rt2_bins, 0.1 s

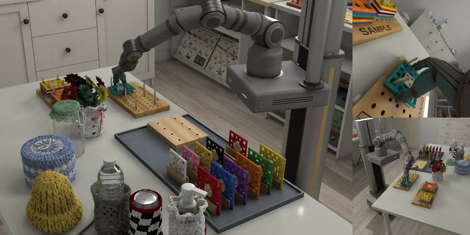R 587 -154 38, -7 -3 -100, 30 -95 0, 80, tips 13 -4 105, 18 89 104, 3 88 105. Base. Camera 846 1655 828, -23 -86 -45, -97 25 1

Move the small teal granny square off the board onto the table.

0 128 128 129 129 123 128 50 128 128 128 128 128 128 128 128 128 128 128 128
